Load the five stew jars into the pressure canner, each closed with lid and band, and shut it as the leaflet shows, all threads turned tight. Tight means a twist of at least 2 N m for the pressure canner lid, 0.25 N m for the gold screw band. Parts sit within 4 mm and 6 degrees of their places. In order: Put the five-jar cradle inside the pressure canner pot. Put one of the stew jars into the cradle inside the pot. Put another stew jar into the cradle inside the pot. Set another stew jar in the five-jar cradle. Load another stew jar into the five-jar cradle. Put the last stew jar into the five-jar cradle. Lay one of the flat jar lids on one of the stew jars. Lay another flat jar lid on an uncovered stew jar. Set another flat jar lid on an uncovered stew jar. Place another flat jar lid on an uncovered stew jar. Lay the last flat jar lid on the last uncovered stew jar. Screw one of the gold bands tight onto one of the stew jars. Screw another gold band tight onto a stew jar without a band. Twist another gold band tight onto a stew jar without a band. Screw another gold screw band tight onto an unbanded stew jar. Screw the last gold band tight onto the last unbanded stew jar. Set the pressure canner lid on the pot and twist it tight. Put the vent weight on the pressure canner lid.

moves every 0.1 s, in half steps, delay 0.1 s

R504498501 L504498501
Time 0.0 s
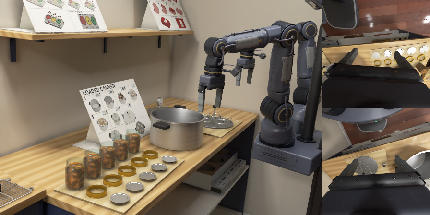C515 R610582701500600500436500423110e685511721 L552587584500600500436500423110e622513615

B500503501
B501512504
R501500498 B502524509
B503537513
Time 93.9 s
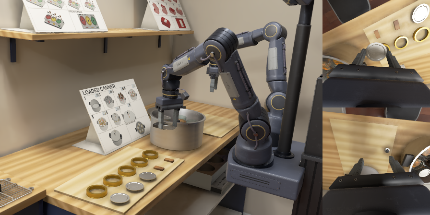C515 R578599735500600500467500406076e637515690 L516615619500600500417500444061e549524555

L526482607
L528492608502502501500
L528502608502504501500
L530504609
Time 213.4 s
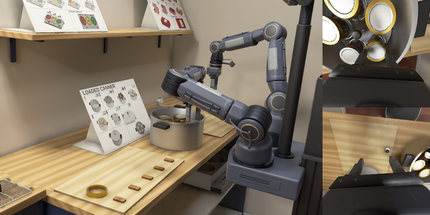C515 R578599735500600499467500406076e637516690 L547624674500600500575500566063e519564600

L474424450502462501500e500458443
L454454422500440500500e492464413
L439480404498426499500e492468394
L438496400498420499500e498474390
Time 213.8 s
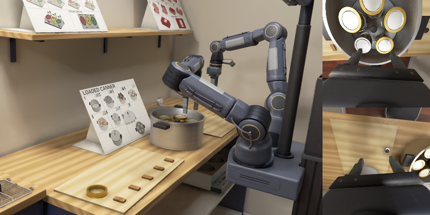C515 R578599735500600500467500406076e637516689 L540611662500600500550500587082e519556583

L442504401500420500500e506474391
L441504403500422500500e516474394
L440506401500422500500e525474397
L438506400498424499500e532476403
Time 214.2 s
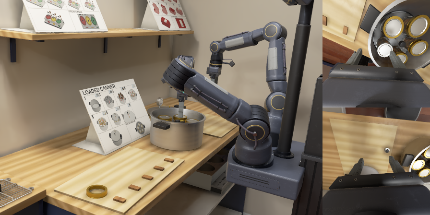C515 R578599735500600500467500406076e637515689 L526612641500600501493499600082e522550560

L441508403498430499500e535480412
L441512403500432500500e539482420
L441518403500438500500e541486427
L443520404498444499500e537490438
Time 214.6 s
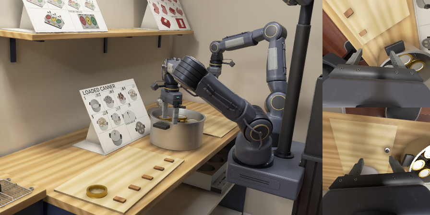C515 R578599735500600500467500406076e637516689 L514614621500600501444499583082e531546542

L442524406498450499500e532496445
L439526402499454502500e531500449
L441530403499458502500
L442530406500460500500
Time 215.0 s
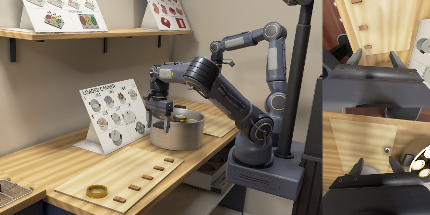C515 R578599735500600500467500406076e637516689 L501619601500600500419500559082e538546531

L440530405500458500500
L442530406500458500500e512514470
L442530406499458502500e507520471
L444530406497460501500e502524473
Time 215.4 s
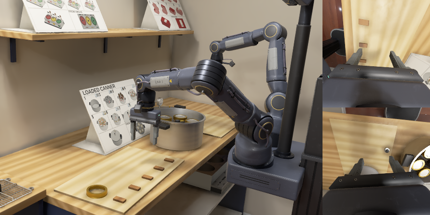C515 R578599735500600500467500406076e637516689 L488626581501600501405500531082e541548524

L444528406497460501500
L444528408500460500500
L442530406500458500500
L442530406499458502500e486538485
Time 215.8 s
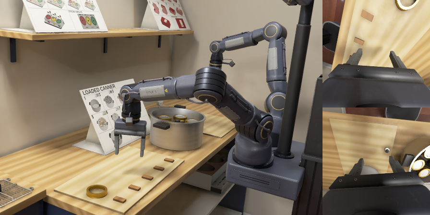C515 R578599735500600500467500406076e637515690 L476632561501600500400501502082e540554521

L444528406499460502500e483542486
L444528406499460502500e477544493
L447526416497462501500e477542499
L453524426497466501500
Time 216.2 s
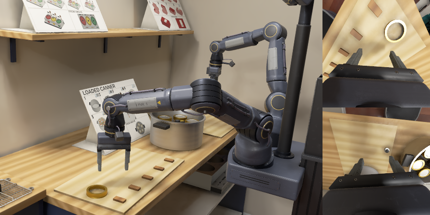C515 R578599735500600500467500406076e637516689 L464639541500600500404500472082e536563518

L465516445500474500500
L477510461500482500500
L486506479499490502500
L492502485499494502500
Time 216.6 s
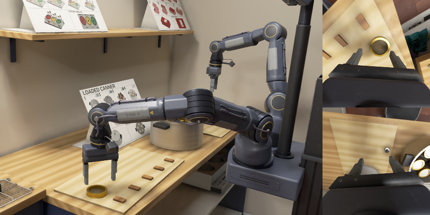C515 R578599735500600500467500406076e637516689 L457642530501600500410501456082e533568519

hold
hold
hold
L502498501
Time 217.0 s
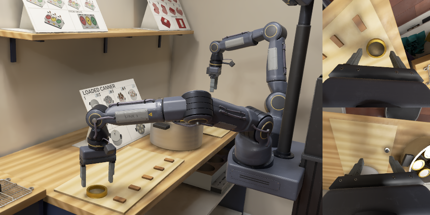C515 R578599735500600500467500406076e637516689 L456643529500600500411500454082e532569519

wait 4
L505498504
hold
hold
hold
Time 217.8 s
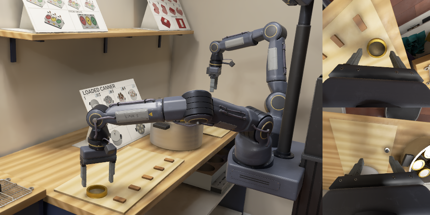C515 R578599735500600500467500406076e637516689 L456643529500600500411500454082e533568519

L502510501
L502522501
L502528501
L502524501
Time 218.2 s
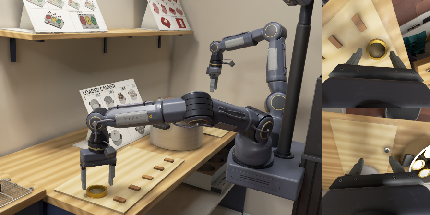C515 R578599735500600500467500406076e637516689 L456648529500600500411500454082e532570519

L504518501
L504514501
L502506501
hold
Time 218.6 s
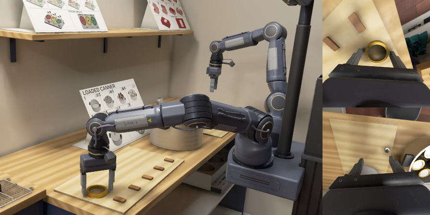C515 R578599735500600500467500406076e637516689 L456650529500600500411500454082e532572519

hold
hold
hold
L502498501500500500476
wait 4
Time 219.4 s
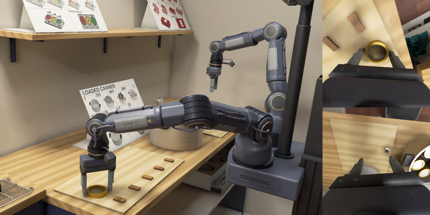C515 R578599735500600500467500406076e637516689 L456650529500600500411500454070e531572519

hold
L504488501
L504470501
L511450512499492502500
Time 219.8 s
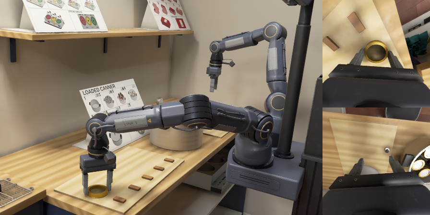C515 R578599735500600500467500406076e637516689 L456648529500600500411500454070e532570519

L521432532500480500500e518456502
L536432556500468500500e524444504
L551448577500456500500e527438509
L560462589500450500500e525440514
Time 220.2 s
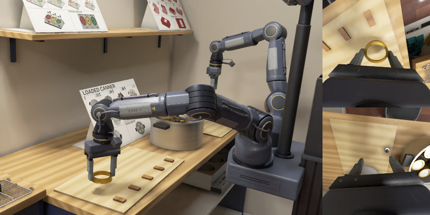C515 R578599735500600500467500406076e637515690 L461637537500600500420500440070e537559520

L560466593501446498500
L561468596503446499500
L562468594503446499500
L562468594500446500500e517452531
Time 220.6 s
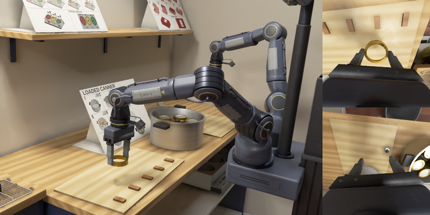C515 R578599735500600500467500406076e637516690 L474630557500600500449500414070e542546526

L560468593500446500500
L560468595501446498500
L560468593503446499500
L562468594502446501500
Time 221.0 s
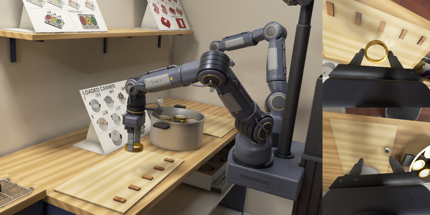C515 R578599735500600500467500406076e637516689 L486624577500600500486500401070e545537533

L561468591500446500500e507472536
L560468593501446498500e501478536
L560468593501444498500e498480539
L562470594500446500500e497482541
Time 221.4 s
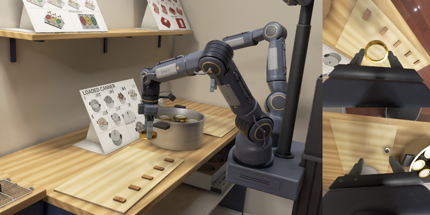C515 R578599735500600500467500406076e637515690 L498617596500600500524500403070e546531541

L562472594502446501500e495486542
L560478593502446501500e490492545
L563480596502446501500e483496551
L562490594501448498500
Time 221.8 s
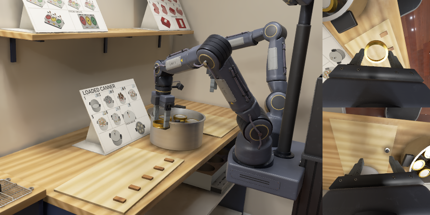C515 R578599735500600500467500406076e637516689 L511612616500600500560500420070e544529551

L562496594501448498500
L561502596500450500500
L563506596502452501500
L561508591502454501500e480510574
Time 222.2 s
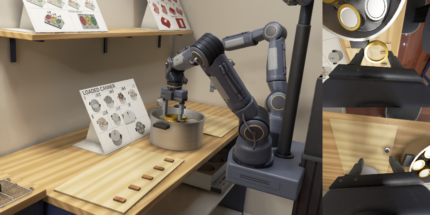C515 R578599735500600500467500406076e637515689 L523612636500600499584499446070e540529566

L555508583502456501500e483512572
L544506565500466500500
L531504546502476501500
L522502530502484501500
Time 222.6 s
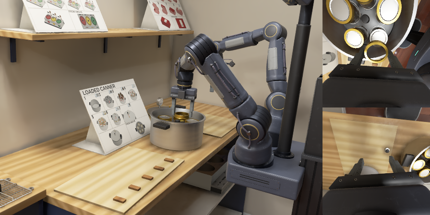C515 R578599735500600500467500406076e637515689 L534614652500600499596500472070e538531579

L513502517500490500500
L508500509500494500500
hold
hold
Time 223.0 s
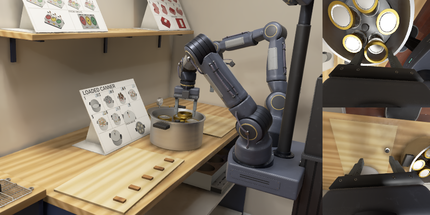C515 R578599735500600500467500406076e637515689 L536614656500600500598500479070e538531582

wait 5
L499500496
hold
hold
hold
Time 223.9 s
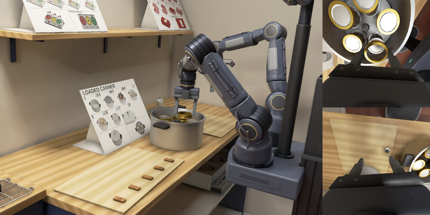C515 R578599735500600500467500406076e637515690 L536614656500600500598500478070e538531581

L501514496
L501528496
L501540498
L501542498e501504517
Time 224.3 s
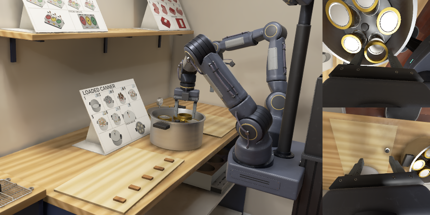C515 R578599735500600500467500406076e637515690 L536620656500600500598500478070e537532583

L503538499e505500516
L503528499e506498515
L501520498e505498510
L501514498500504500500e504498508
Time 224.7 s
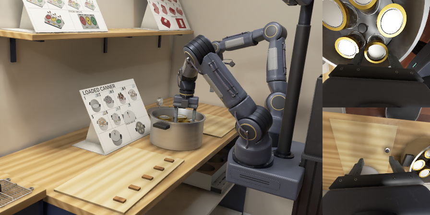C515 R578599735500600500467500406076e637516689 L536626656500600500598500478070e538532586

L501508498500530500500
L501508498500560500500
L501508498501586498500
L501508498500600500500e471526493
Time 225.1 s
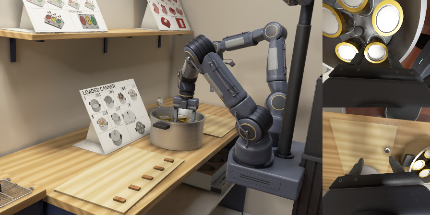C515 R578599735500600500467500406076e637516690 L536626656500600500588500452070e537533585

L501508498500608500500e467530491
L501508498500610500500e469530492
L501508496500608500500e473528493
L501508498500608500500e472530495
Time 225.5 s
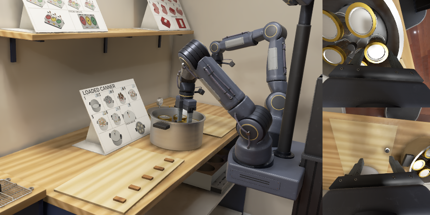C515 R578599735500600500467500406076e637516690 L536626656500600500529500404070e531538583

L501508498500608500500e474530496
L501508498500608500500e474532496
L501508496500608500500e474532496
L501508496500610500500e474534496
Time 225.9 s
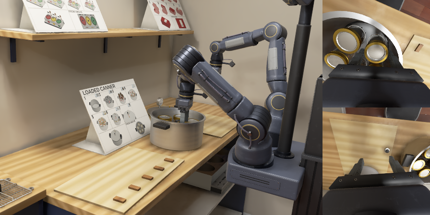C515 R578599735500600500467500406076e637515689 L536627656500600500454500411070e526544582

L501508496500610500500e475534498
L501508496500608500500e477534499
L501508496500610500500e479534500
L501508496500608500500e480534498
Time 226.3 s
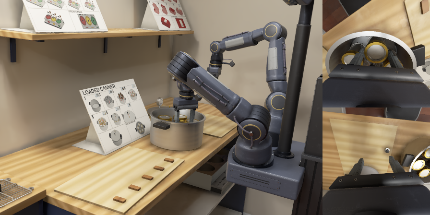C515 R578599735500600500467500406076e637515690 L536627656500600500402500479070e522550581

L501508496500610500500e480536498
L501508496500610500500e481536500
L501508496500610500500e482534498
L501508496500608500500e482534498
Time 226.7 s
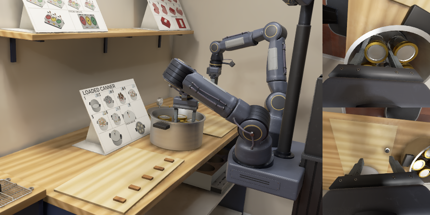C515 R578599735500600500467500406076e637516689 L536627656500600500411500546070e518556581

L501508496500608500500e484534499
L501508496500608500500e484534499
L501508496502608501500e485534499
L500508494502610501500e486534498
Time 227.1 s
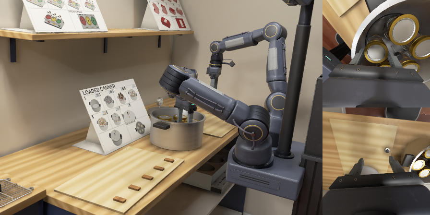C515 R578599735500600500467500406076e637515689 L536627656500600500468500595070e516562581

L499508496500610500500e487534500
L499508496500606500500e488532498
L499508496500598500500e490530499
L499508496502580501500e492524498
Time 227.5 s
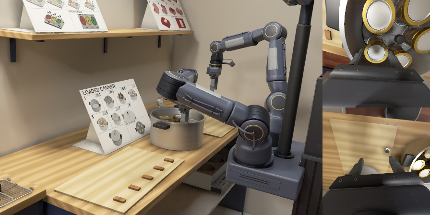C515 R578599735500600500467500406076e637516689 L536627656500600500550500586070e514568581

L499508496500548500500
hold
hold
hold
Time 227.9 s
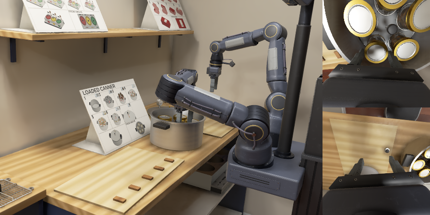C515 R578599735500600500467500406076e637516689 L536627656500600500567500574070e513569581

L499508496500500500510
L499508496500500500505
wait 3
L501502498
L503488499500496500500
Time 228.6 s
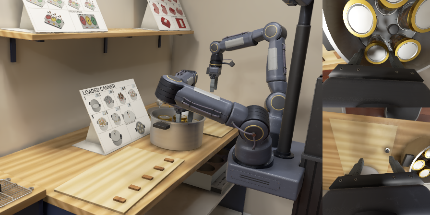C515 R578599735500600500467500406076e637516689 L536629655500600500567500574075e513569581

L503474499500488500500
L500466500502466501500
L500468500502438501500e508474496
L501480498500416500500e509476499
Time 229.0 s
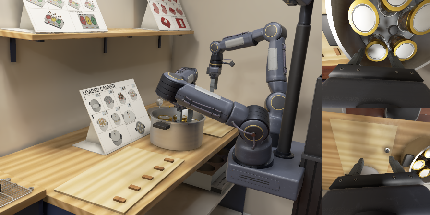C515 R578599735500600500467500406076e637515689 L536623656500600500547500588075e514565580

L501490498500404500500e511474499
L501496498500418500500
L501498498500458500500
hold
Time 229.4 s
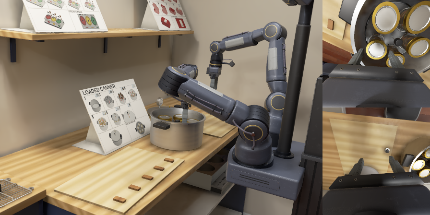C515 R578599735500600500467500406076e637516689 L536622656499600500497500600075e516560580

hold
L501500498500470500478
L503500499500436500500
L503498499500412500500e511478499
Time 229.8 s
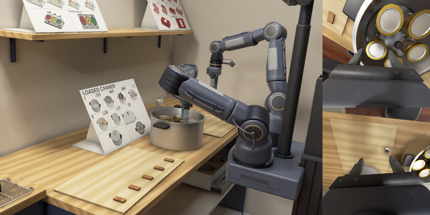C515 R578599735500600500467500406076e637516689 L535622656500600500481500598075e517558580

L503498499500398500500
L501498498500392500500e513474500
L501498498500394500500
L501498498500390500500e516472501
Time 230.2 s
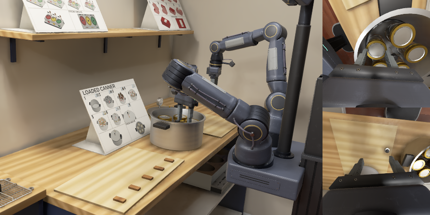C515 R578599735500600500467500406076e637515689 L536622656500600500420500560053e520552580

L501498498500390500500
L501500498500390500500e518474502
L503498499502392501500
L503498499500392500500e518474504
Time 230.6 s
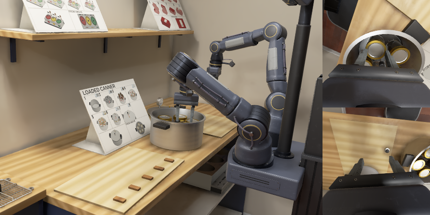C515 R578599735500600500467500406076e637516689 L536622656500600499401500486053e525546580

L503498499500392500500
L501500498500406500500
L501500498500420500500e513484504
L501510498500456500500
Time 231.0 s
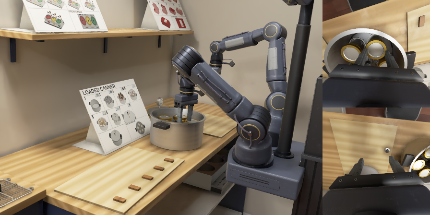C515 R578599735500600500467500406076e637515689 L536622656500600499436500423053e529541581

L501520498500484500500
L501524498
L501520498
L501524496
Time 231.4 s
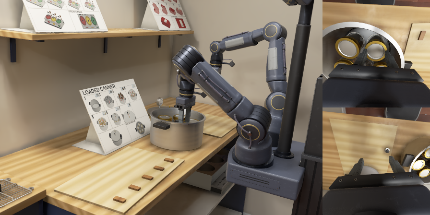C515 R578599735500600500467500406076e637515690 L535625656500600500447500415053e528541582

L501530496500506500500
L499532496500532500500
L499532496498562499500
L499532496498586499500e473540500
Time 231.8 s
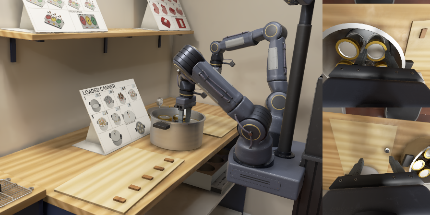C515 R579599735500600500467500406076e637515690 L535625656499600501435500424053e527543582

L500532494498604499500e469546498
L500532494498608499500e471544499
L500532494498610499500e472542501
L500532494498610499500e474542502
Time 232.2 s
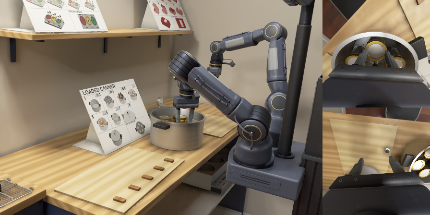C515 R579599735500600500467500406076e637516690 L535625656500600501401500485053e522549581

L500532494498612499500e475542500
L501532492497612501500e477542501
L501532492499612502500e477542499
L499532491499610502500e479542500
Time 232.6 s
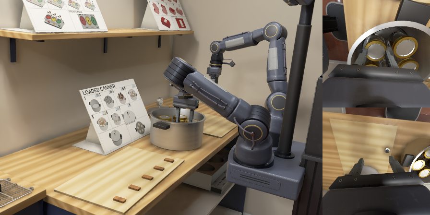C515 R579599735500600500467500406076e637516690 L536625656500600501420499560053e519555580

L499532491497610501500e479542500
L498530493497612501500e481542500
L499530491500612500500e482542498
L498530493500612500500e482542496
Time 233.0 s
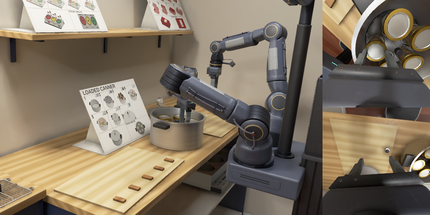C515 R579599735500600500467500406076e637516690 L536626656500600500496500600053e516561580

L498530493500610500500e484540499
L498530493500598500500e486536498
L498530493500580500500e488534498
L497530495500550500500
